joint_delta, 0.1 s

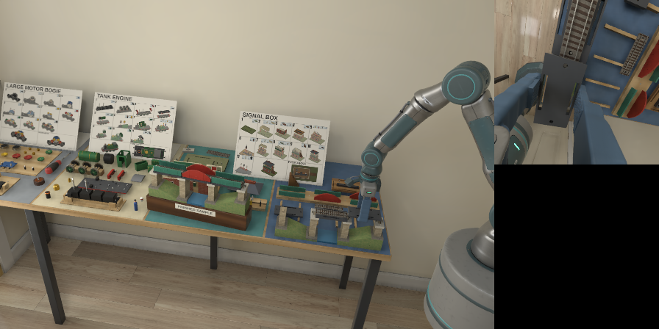R joints -39 30 122 -9 26 158, 399 274 140, 7 -4 -100, 93 -36 8, 57. Torso joints 248. Base. Camera -775 1023 1102, 83 -21 -52, -22 -98 5

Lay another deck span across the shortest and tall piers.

R502504501504495494490 B500500500
